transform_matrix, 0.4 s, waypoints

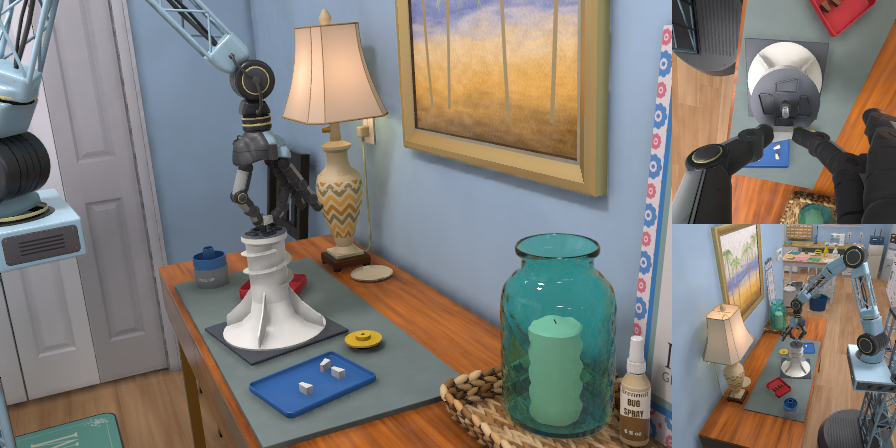R 528 -250 1054, 0 0 -100, 100 8 0, 20, tips 0 -24 175, 30 101 174, 0 19 177, -30 108 171. Camera -22 -1596 1414, 45 85 -26, 87 -49 -8
matrix: -0.077 0.997 -0.002 0.528 0.997 0.077 -0.003 -0.250 -0.003 -0.003 -1.000 1.054; gripper: 0.020; thumb: 0.000 -0.024 0.175; index: 0.030 0.101 0.174; middle: 0.000 0.019 0.177; ring: -0.030 0.108 0.171

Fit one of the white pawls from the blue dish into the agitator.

matrix: -0.076 0.997 -0.002 0.528 0.997 0.076 -0.002 -0.248 -0.001 -0.002 -1.000 1.046; gripper: 0.005; thumb: 0.000 -0.013 0.172; middle: 0.000 0.004 0.172
